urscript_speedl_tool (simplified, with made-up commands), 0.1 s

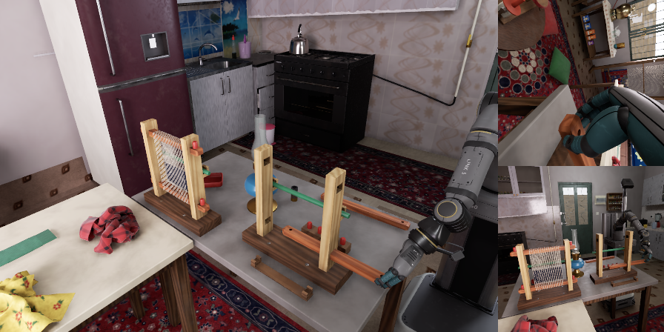R 308 640 589, -37 87 34, -68 0 -73, 21, tips 13 22 104, 18 55 105, 4 56 105. Base. Camera 1532, -2 47 88, 100 4 0

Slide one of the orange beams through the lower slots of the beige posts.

speedl(in_tool([-0.025, 0.003, 0.014, 0.00, 0.00, 0.00]), a=5)
rq_move(236)
set_thumb([0.000, 0.000, 0.000])
set_index([0.000, 0.000, 0.000])
set_middle([0.000, 0.000, 0.000])
set_base([0.000, 0.000, 0.00])
